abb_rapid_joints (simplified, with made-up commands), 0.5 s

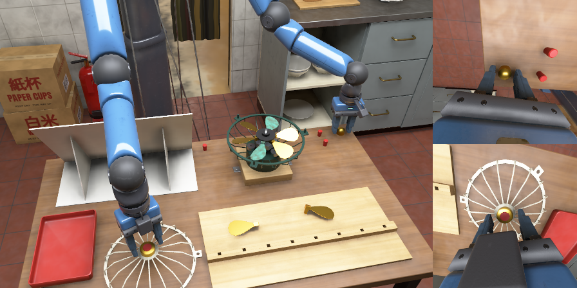R joints 22 35 50 2 -78 -17, 622 -428 81, 13 -1 -99, -10 -99 0, 56. L joints 17 33 44 0 -77 129, 586 367 21, 0 0 -100, -56 -83 0, 40. Torso joints 835. Base. Camera 1171 -617 901, -60 45 -67, 60 80 -1
T_ROB_R: MoveAbsJ [22.2,35.2,50.5,2.2,-78.2,-16.7], v10, fine, tool0;
T_ROB_R: g_MoveTo 55.6;
T_ROB_L: MoveAbsJ [16.7,32.5,44.4,0.0,-76.7,129.5], v10, fine, tool0;
T_ROB_L: g_MoveTo 40.1;
Set_torso [835.0];
Set_base [0.0,0.0,0.0];

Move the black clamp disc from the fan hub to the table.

T_ROB_R: MoveAbsJ [22.2,35.3,50.2,2.2,-78.1,-16.7], v10, fine, tool0;
T_ROB_L: MoveAbsJ [13.7,27.3,74.5,-0.1,-101.9,130.6], v300, fine, tool0;
T_ROB_L: g_MoveTo 37.1;
